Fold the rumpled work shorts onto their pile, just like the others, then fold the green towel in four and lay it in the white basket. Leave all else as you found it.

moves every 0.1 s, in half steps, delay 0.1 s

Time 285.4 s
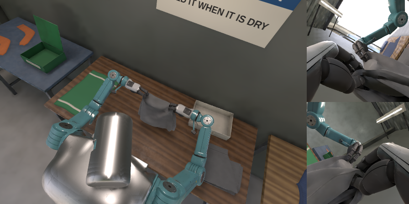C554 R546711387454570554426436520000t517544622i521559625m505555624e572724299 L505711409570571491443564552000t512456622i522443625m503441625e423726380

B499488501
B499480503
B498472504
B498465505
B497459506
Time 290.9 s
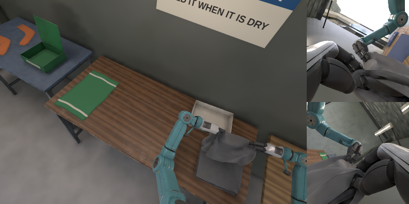C554 R654711333447570547424436510000t517544622i521559625m505555624e692724249 L610711349571571501436564543000t512456622i522443625m503441625e533726308

R525518528510500496500 L526518526510500496500
R525518528511500494500 L525518528510498496500
R524516525511500494500 L526518526510498496500
R524516525509500495500 L524518525512500497500
R526516526509500495500 L526518526512500497500
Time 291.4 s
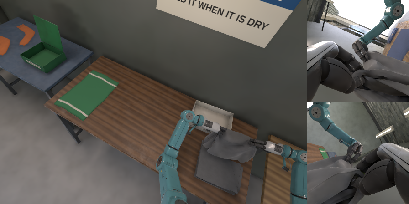C554 R659715339449568553422438504000t517544622i521559625m505555624e691722252 L616715355573568507438562549000t512456622i522443625m503441625e538724310

R525516528511500494500 L525518528512498498500
R523516527511500494500 L525518528512498498500
R522516525510500496500 L522518525510500496500
R515520515509500495500 L514522517510500496500
R508522508509500495500 L505524509508498497500
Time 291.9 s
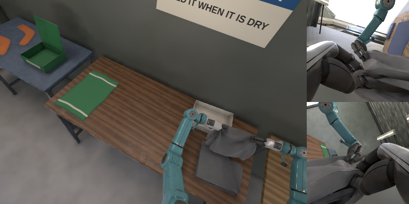C554 R666719347451565559419441498000t517544622i521559625m505555624e690718257 L622720363575565513440558555000t512456622i522443625m503441624e543720312

R503524503506500496500 L501526503507498499500
R501524503505502498500 L499526502507500499500
R501524503505502498500 L501528503507500499500
R501524503508500497500 L501528503507500499500
R501522503508500497500 L501526503508500497500
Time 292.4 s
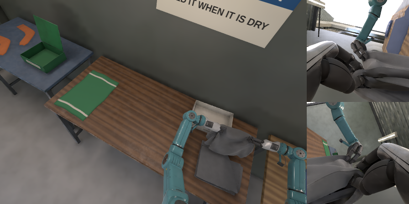C554 R667726348454562563417444494000t517544622i521559625m505554624e688719257 L623727364576562518441556558000t512456622i522443625m503441624e544722311

R501522503506500496500 L499524502508500497500
R502514501 L499516502
hold
hold
hold
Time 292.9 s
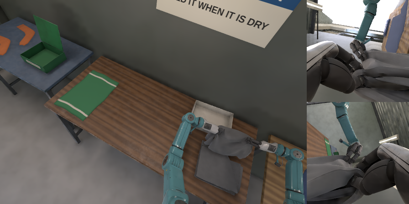C554 R667730349455560566416446492000t517544622i521559625m505554624e688720257 L624732365577560521442554561000t512456622i522443625m503441624e545723310

hold
L500500500
hold
hold
hold
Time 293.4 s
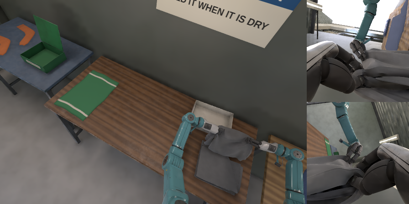C554 R667730349455561566416446492000t517544622i521559625m505554624e688720257 L624732365577560521442554561000t512456622i522443625m503441624e545723310

hold
hold
hold
hold
hold
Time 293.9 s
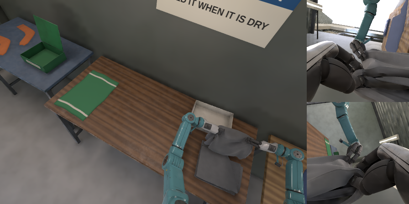C554 R667730349455561566416446492000t517544622i521559625m505554624e688720257 L624732365577560521442554561000t512456622i522443625m503441624e545723310

hold
hold
hold
hold
hold
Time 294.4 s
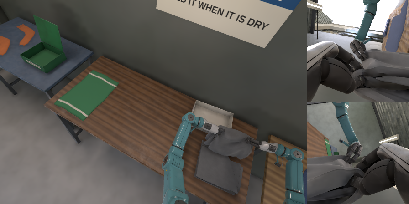C554 R667730349455561566416446492000t517544622i521559625m505554624e688720257 L624732365577560521442554561000t512456622i522443625m503441624e545723310

hold
hold
hold
hold
hold
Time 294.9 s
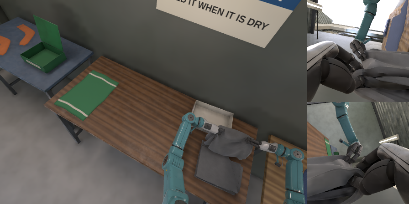C554 R667730349455561566416446492000t517544622i521559625m505554624e688720257 L624732365577560521442554561000t512456622i522443625m503441624e545723310

hold
hold
hold
hold
R500500500
hold
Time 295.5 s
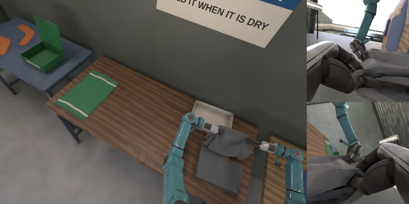C554 R667730349455561566416446492000t517544622i521559625m505554624e688720257 L624732365577560521442554561000t512456622i522443625m503441624e545723310

hold
hold
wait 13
R497510492 L497512492
R494522484 L494526484
R493530480 L491532481
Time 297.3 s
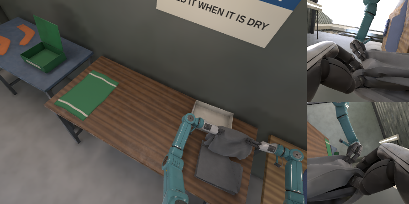C554 R667732348455561565416446492000t517544622i521559625m505554624e687720256 L623734364577560521442554561000t512456622i522443625m503441624e544724309

R493528480 L492530479
R491520475 L491522475e476522481
R487512469 L489512469499498502500e464522482
R486508466 L486508466e464524478
R486508466499502497500 L487508464501500503500
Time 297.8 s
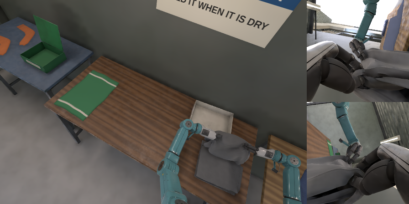C554 R664737341455561566416446492000t517544622i521559625m505554624e687727250 L621740358576561521441554560000t512456622i522443625m503441624e539730304

R488508467 L488508467
R488508467 L488508467
R486508466500500500500 L486508466500498500500
R486508466 L488508467501498503500
R487510469499502497500 L487510469
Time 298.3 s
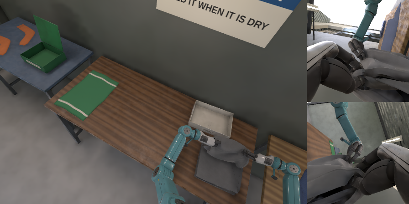C554 R661739333457562566415447494000t517544622i521559625m505554624e687733240 L618742349575562523439552560000t512456622i522443625m503441624e533736297

R488512471 L488512471499500502500
R490514472498500499500 L490512472
R490514472498500499500 L490512472499498502500
R490514472498502499500 L490512472
R490512472498502499500e503508467 L490512472499498502500
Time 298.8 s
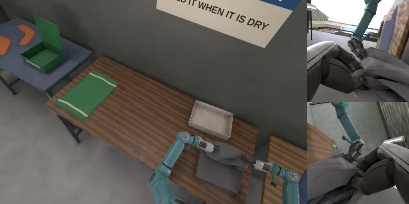C554 R658743324459563566414449496000t517544622i521559625m505554624e686738230 L615745340574563523437551559000t512456622i522443625m503441624e527740289

R488512471 L490514472
R489512474498500499500 L489512474499500502500
R494508484 L494506484
L498502495
hold
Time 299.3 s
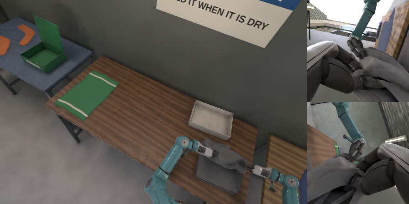C554 R656745319460564565414449497000t517544622i521559625m505554624e686739224 L613747335573564524437551558000t512456622i522443625m503441624e524742285

R500500500
hold
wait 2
R497510488498502499500 L496508490502498501500
R492518477 L492518477
R490522472 L488522471
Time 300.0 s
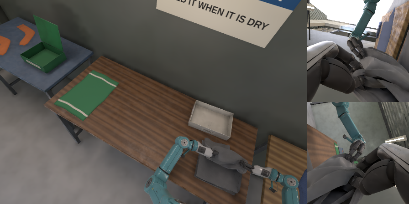C554 R656747318460565565414449498000t517544622i521559625m505554624e686740221 L612749334573564524436550558000t512456622i522443625m503441624e523743283

R489524474501500498500 L489520474499500502500
R489524474 L489522476
R489524474 L489522474
R490522472 L490522472502498501500
R490524472498502499500 L490522472
